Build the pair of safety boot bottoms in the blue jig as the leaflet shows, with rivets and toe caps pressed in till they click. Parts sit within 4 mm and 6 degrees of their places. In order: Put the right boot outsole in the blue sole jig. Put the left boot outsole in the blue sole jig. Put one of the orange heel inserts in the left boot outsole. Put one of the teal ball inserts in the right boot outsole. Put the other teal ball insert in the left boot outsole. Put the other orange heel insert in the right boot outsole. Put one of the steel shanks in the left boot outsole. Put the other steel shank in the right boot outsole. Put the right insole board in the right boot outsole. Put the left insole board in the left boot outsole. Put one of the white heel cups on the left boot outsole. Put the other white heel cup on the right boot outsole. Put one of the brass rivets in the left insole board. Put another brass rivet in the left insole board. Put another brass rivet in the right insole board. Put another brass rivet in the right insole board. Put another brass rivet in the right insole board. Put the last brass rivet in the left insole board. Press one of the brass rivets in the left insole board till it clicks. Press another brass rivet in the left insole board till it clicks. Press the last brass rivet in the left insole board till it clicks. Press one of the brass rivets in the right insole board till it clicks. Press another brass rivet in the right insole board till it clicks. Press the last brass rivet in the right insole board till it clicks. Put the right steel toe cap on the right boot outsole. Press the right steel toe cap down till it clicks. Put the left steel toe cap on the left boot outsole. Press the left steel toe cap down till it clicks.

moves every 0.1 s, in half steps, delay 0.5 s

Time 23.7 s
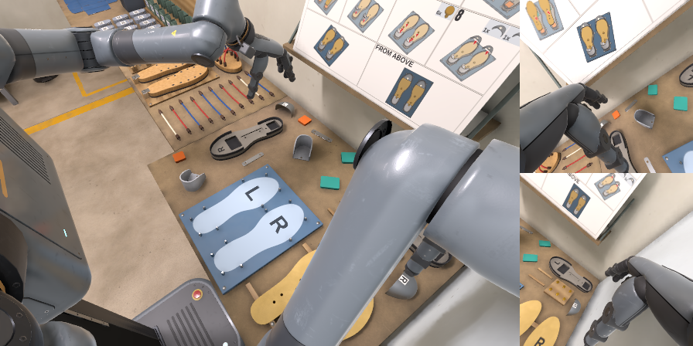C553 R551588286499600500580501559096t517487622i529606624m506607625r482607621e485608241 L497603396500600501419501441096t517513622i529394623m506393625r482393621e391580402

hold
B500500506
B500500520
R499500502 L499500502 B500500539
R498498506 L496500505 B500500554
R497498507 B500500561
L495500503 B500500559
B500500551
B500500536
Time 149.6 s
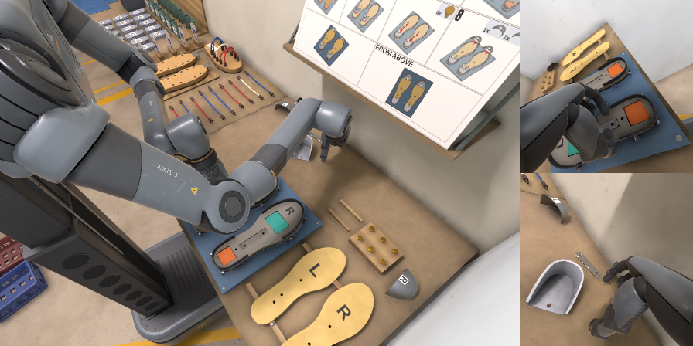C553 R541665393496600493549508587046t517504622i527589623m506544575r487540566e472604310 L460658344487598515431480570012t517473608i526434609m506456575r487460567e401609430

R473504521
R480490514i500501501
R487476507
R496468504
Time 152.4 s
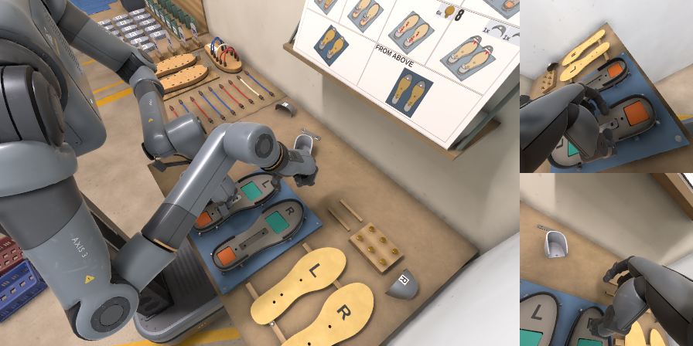C553 R509642345498600500596502529046t517504622i527589624m506544575r487540566e428613275 L460658344487598515431480570012t517473608i526434609m506456575r487460567e401609430

R581494439498514500500
R584496449498508500500
R577496458498506498500
R558496470500504498500
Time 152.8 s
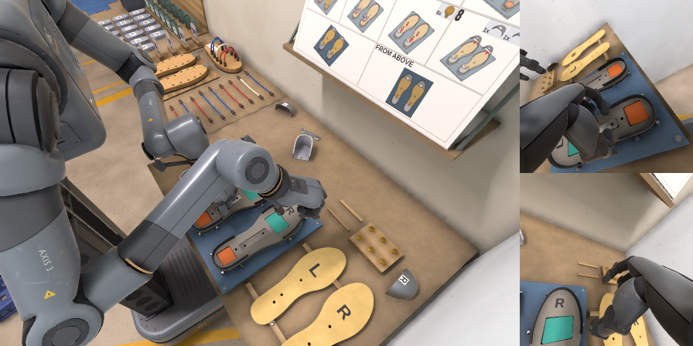C553 R512638323499600500600501505046t517504622i527589624m506544575r487540566e418610269 L460658344487598515431480570012t517473608i526434609m506456575r487460567e401609430

R536498482
R515498492
R504498498
hold
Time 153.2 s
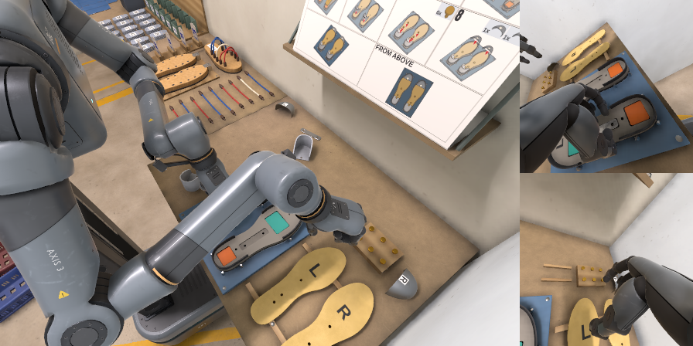C553 R530636310498600500600502495046t517504622i527589624m506544575r487540566e427610269 L460658344487598515431480570012t517473608i526434609m506456575r487460567e401609430

hold
L509496511500494502500t500502500i500499500
L520490522498486502500
L530484536496476502500i500499500
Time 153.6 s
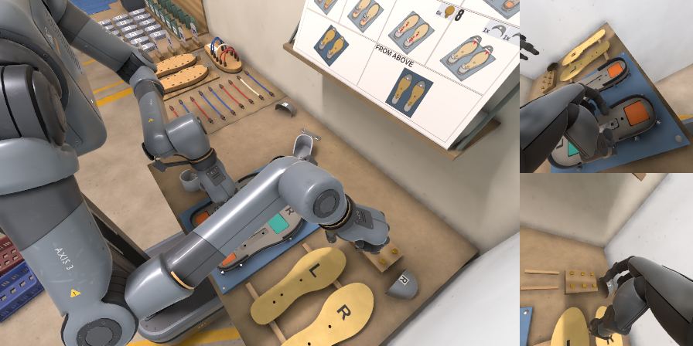C553 R537636306499600500600501494046t517504622i527589624m506544575r487540566e434609270 L460658344487598515431480570012t517473608i526434609m506456575r487460567e401609430

L539478547494468503500
L542476553492464503500
L542476553492464501500
L543476551492464501500
L545476551492464501500
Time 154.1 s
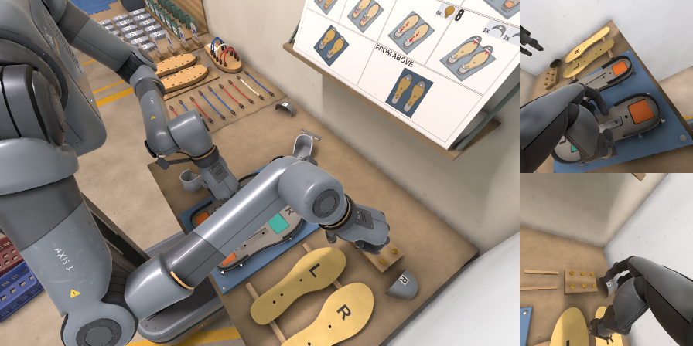C553 R537636306499600500600501494046t517504622i527589624m506544575r487540566e434609270 L461657346485598515429479567013t517474608i526433609m506456575r487460567e401608430

L542478553494464499500
L542478553494464499500
L543476551492464499500
L543476551492464499500e502498504
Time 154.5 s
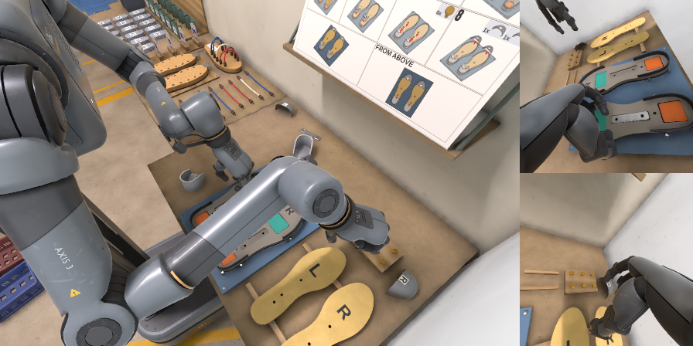C553 R537636307499600500600501494046t517504622i527589624m506544575r487540566e434609270 L471652357481598504414482547014t517475608i526433609m506456575r487460567e398609433

Re503496494 L543478551492464499500e504496504
L541478551494466497500
L530482540496472498500
L519488524496482498500
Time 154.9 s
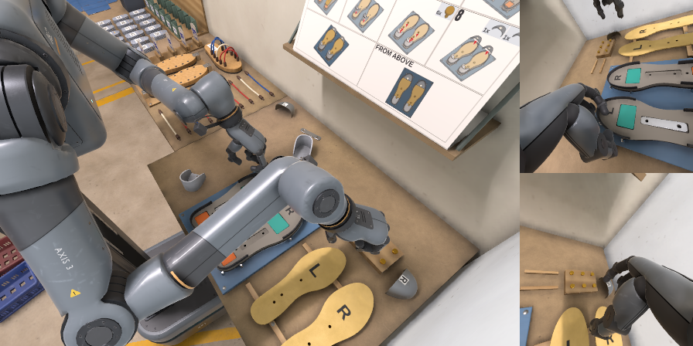C553 R537636306499600500600501494046t517504622i527589624m506544575r487540566e434609270 L479648367481598494405483526014t517475608i526433609m506456575r487460567e396609434

L511494513498492500500
hold
hold
hold
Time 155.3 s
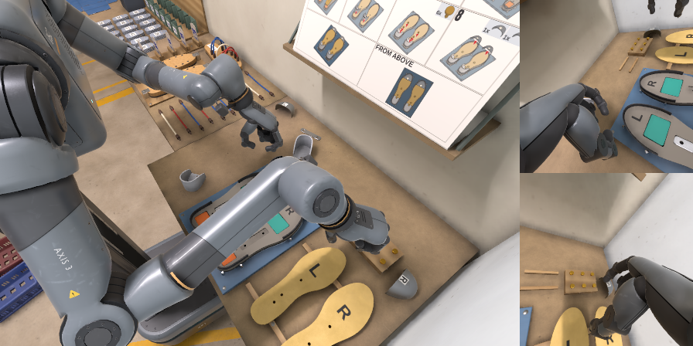C553 R537636306499600500600501494046t517504622i527589624m506544575r487540566e434609269 L490642379486597482401485497014t517475608i526433609m506456575r487460567e397609434

R500504500 L498504500
R498516500e500518500 L500516500e498518500
R498534500e500536500 L500534500e500536500
R500546500e500544500 L500546500e498544500
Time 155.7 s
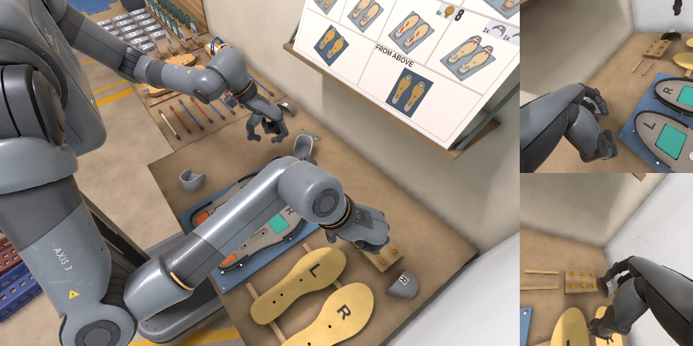C553 R537636306499600500600501494046t517504622i527589624m506544575r487540566e434609269 L493640383488597479402485489014t517475608i526433609m506456575r487460567e397609434

R502548500e500542500 L500548500e496542500
R500546500e500540500 L500546500e498542500
R500538500e502540500 L500538500e500540502
R500522502e504534498 L500522500e502532502
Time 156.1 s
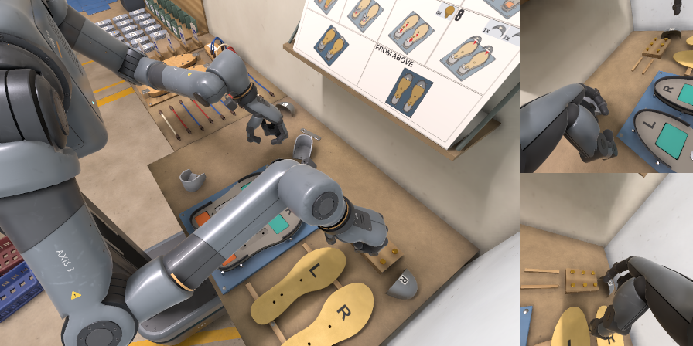C553 R536639306499600500600501494046t517504622i527589624m506544575r487540566e434610269 L493643383488597479402485489014t517475608i526433609m506456575r487460567e397610434

R500504502
L500498500
hold
hold
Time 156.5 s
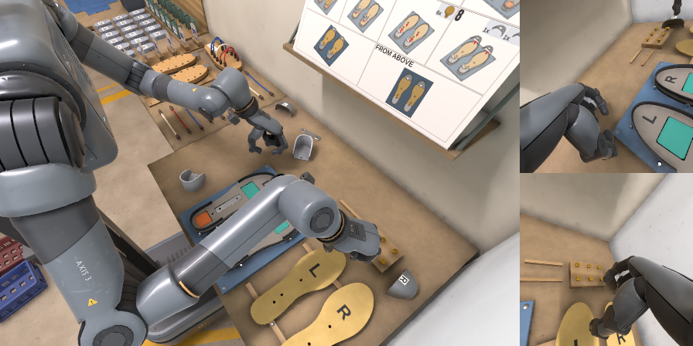C553 R536649306499600500600501494046t517504622i527589624m506544575r487540566e433620269 L493653383488597479402485489014t517475608i526433609m506456575r487460567e397620434

hold
L507498511498492498500
L516496522496482496500
L526492535494474495500
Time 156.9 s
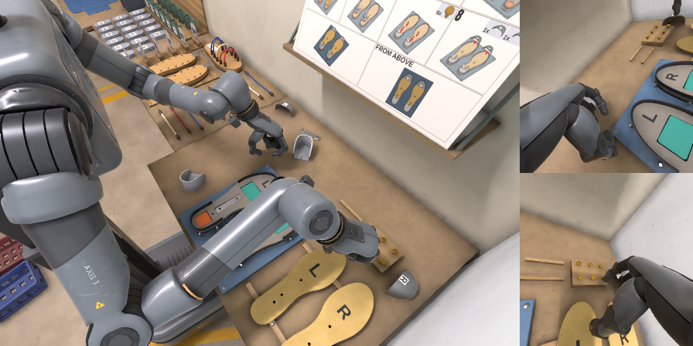C553 R537651307499600500600501494046t517504622i527589624m506544575r487540566e434624269 L493655383488597479402485489014t517475608i526433609m506456575r487460567e397624434

L535488546494468495500
L539490551494464495500
L541496551495462493500
L541502551495464493500
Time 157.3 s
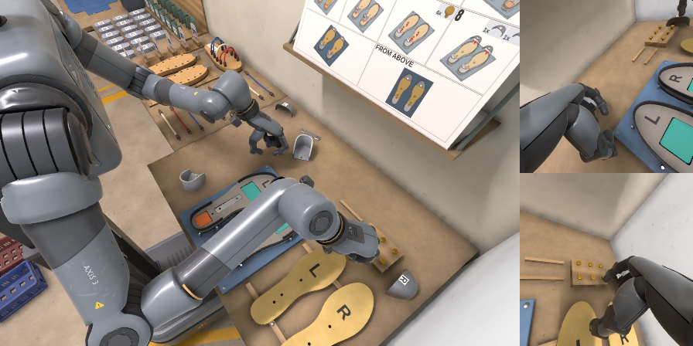C553 R537651307499600500600501494046t517504622i527589624m506544575r487540566e434624269 L494654384490597478402486485014t517475608i526433609m506456575r487460567e397624434

L541506551495464493500e511496495
L541510551495464493500e517488512
L539516551495464493500e517486512
R500500500 L539522551497464492500e518488504
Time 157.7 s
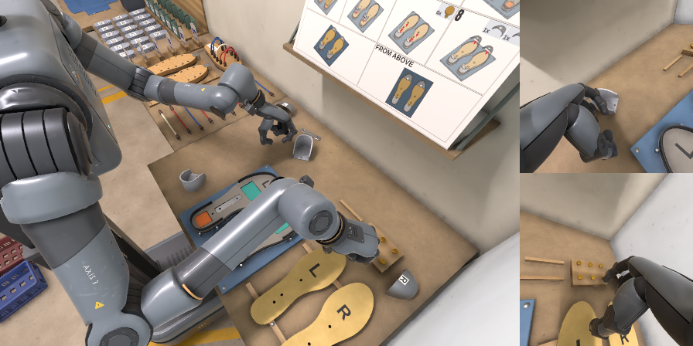C553 R536651307499600500600501494046t517504622i527589624m506544575r487540566e434624269 L502652394499596472408488462014t517475608i526433609m506456575r487460567e397624432

L539526549497464492500e520486504
L539532549497464492500e524484505
L537534548497466492500e528482505
L530526536499474494500e522486500
